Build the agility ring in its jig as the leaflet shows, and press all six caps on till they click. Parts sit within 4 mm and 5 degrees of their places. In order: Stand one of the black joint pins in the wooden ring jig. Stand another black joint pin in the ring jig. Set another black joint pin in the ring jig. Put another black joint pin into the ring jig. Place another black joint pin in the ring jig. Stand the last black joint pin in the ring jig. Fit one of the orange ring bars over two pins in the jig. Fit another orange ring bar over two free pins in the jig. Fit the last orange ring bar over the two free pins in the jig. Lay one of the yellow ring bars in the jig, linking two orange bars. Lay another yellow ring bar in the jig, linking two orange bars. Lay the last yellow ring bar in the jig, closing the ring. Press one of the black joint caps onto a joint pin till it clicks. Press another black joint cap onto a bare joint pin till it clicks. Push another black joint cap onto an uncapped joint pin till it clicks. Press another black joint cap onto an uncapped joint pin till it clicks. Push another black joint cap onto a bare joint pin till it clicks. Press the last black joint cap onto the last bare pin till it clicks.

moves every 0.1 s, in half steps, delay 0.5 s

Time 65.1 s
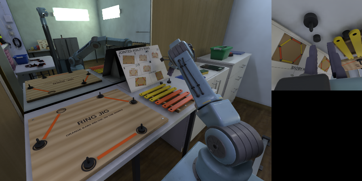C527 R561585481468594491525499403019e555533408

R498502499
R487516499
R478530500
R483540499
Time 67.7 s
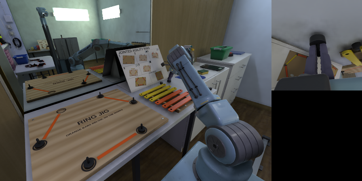C527 R561594483467594492522500402006e552536409

R410470447e430458444
R408480446e430466444
R405490447
R406492445497502501500
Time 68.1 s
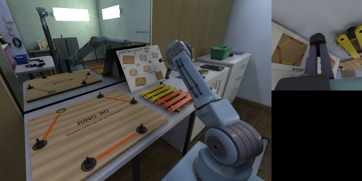C527 R551584477467594493522500402006e545527403

R406496445
R405494447
R405494447500502500500e444488442
R405496447
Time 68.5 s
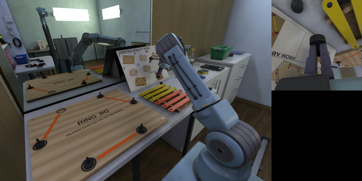C527 R531579466467594493521501402006e530519390

R406498445
R408498446
R405496447
R405498447500502500500
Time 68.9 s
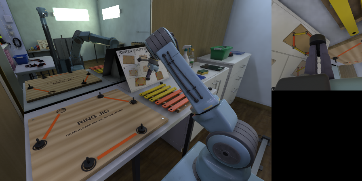C527 R511578454466594493520500402006e518515377

R405500447e455508446
R406500445e455514448
R405500447
R405502447500502500500
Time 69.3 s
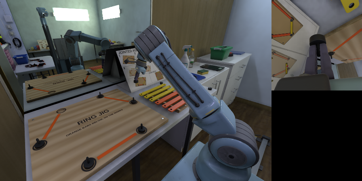C527 R490577442466594493519500402006e509513365

R405504447
R405504447
R405504447
R405504447500502500500
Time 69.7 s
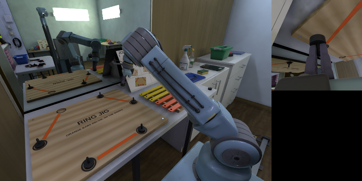C527 R469577430466594494518500402006e500515354

R405504447e465534466
R407504448
R405506447499502502500
R405508447
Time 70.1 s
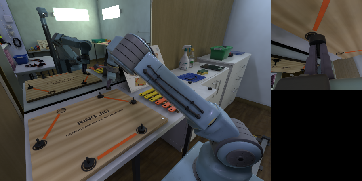C527 R448578419466594494517500402006e492519345

R407512448
R407514448
R414514453
R428514461500502500500
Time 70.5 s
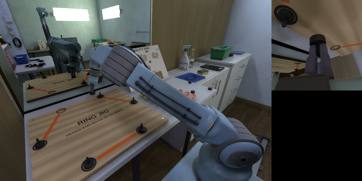C527 R427579407466594495516500401006e485527339

R447514471
R463510480
R482504490
hold
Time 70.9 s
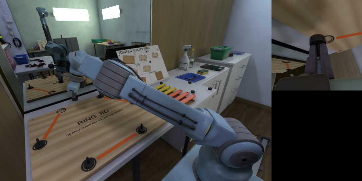C527 R409581396466594495516500401006e481534337

hold
hold
R489512500
R480522496
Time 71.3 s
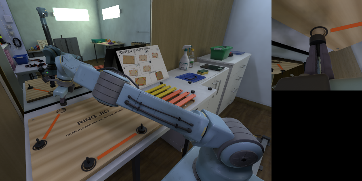C527 R399584390466594495515500401006e477542339

R478526495
R484522496
R490520498
R496522500e494516493
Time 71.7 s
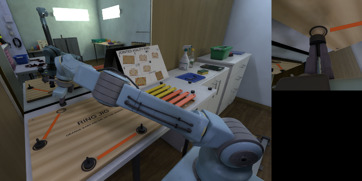C527 R398585390466594495515500401006e477543340

R500518500
R500516500
hold
R500504500
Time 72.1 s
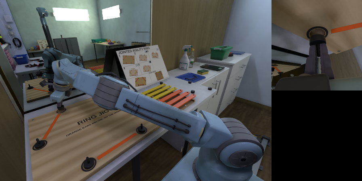C527 R394590389466594495515500401006e476547342

hold
hold
R500500500500500500513
hold
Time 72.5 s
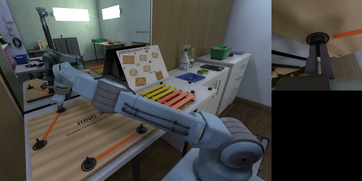C527 R394593389466594495515500401006e475549340

hold
hold
R499500502
R500492504
R500482506
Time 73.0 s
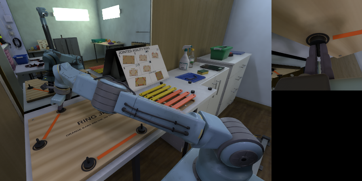C527 R394593389466594495515500401013e475549340

R500464504
R505454504500500500514
R531458509501498498500
R563472516501496498500
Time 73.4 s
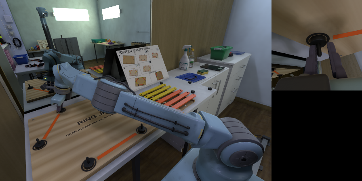C527 R394593389466594495515500401019e475549340

R586480517502492496500
R598484520500490494500
R602488521501490492500e524446473
R604492522502488490500e526450480
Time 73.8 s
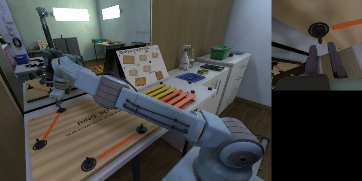C527 R397585391467594495515500401029e477545342

R604494522502486490500e529452488
R603496524502486490500
R604498522502486490500
R605498523502486490500
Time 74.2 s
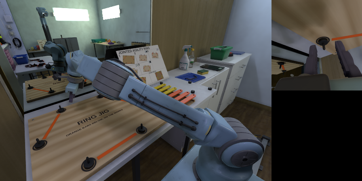C527 R414581395469595494521500402033e480534335

R605498525502486490500
R605500525502486490500
R606502525504488491500e532468507
R605502525503488493500e530470506
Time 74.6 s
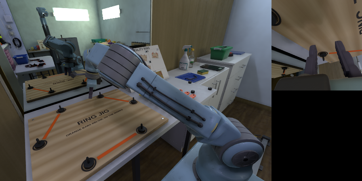C527 R439579401477597493532501405033e489520332

R603502524504486491500
R605504525504486491500
R605506525506488492500
R605506525506488492500
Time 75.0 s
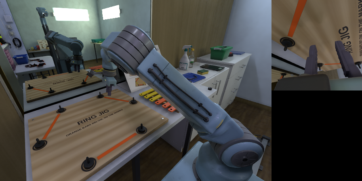C527 R462579406484598493541500409033e496512334

R603510524504486491500
R600514525503486493500e525486524
R598518524505488493500
R596524523505490493500
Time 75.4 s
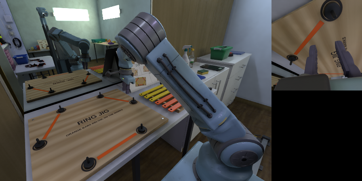C527 R482580411489599494549500413033e501507336

R587528521503490493500
R573526518502492494500
R554522512503494497500
R535516508
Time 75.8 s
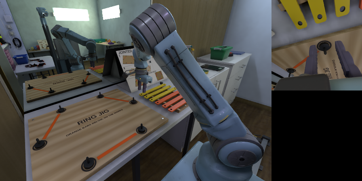C527 R504582416495600497557501418033e508502341

R516508504
R506502500501500498500
hold
hold
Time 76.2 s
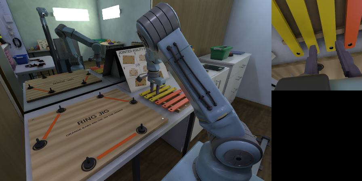C527 R523588421499600500563500423033e514501348

R522502499
R545506497
R561506495
R566508493
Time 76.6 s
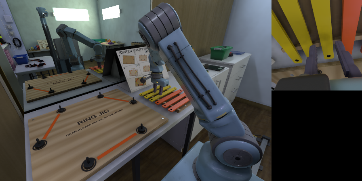C527 R525589421500600500564500423033e514501349

R557506494e519494512
R538506497
R519512497
R509520499
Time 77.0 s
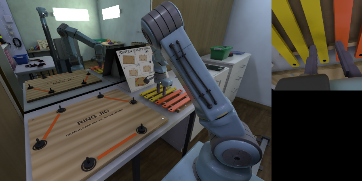C527 R532590421500600500564500423033e516500350

R501524498
R501520498
R501510498
hold
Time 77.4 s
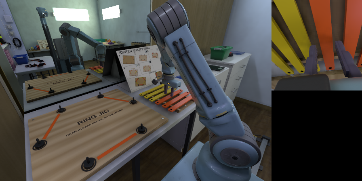C527 R543592420500600500564500423033e521498353

hold
R500500500500500500467
hold
hold
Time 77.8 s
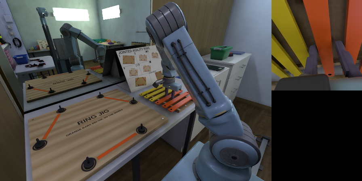C527 R543596420500600500564500423033e520500355

hold
hold
hold
hold
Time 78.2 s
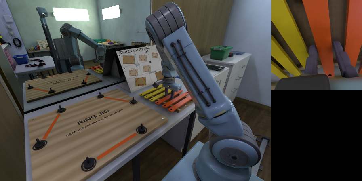C527 R543596419500600500564500423025e520500355

hold
R501492498
R501482498
R502470501
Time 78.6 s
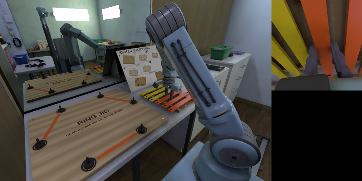C527 R543596420500600500564500423024e520500355

R499462497
R484460480
R468464458
R454466439e504476424
R446466427498500499500e521470415
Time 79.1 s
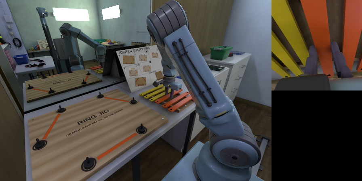C527 R543593419500600500564500423024e521498353

R441474419e554460419
R441482419e576458432
R439488418e585464449
R437492417498498499500e586470465
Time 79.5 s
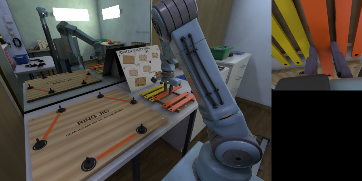C527 R537584411500600501564501423024e523493341

R438496415e575478477
R437496417
R437496417
R437498417
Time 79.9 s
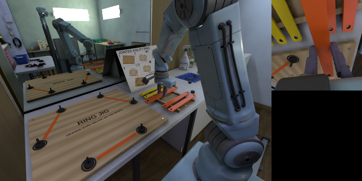C527 R524579394500600500564500423024e537485326

R439500418
R437500417
R437500417e481506462
R437502417e472508453
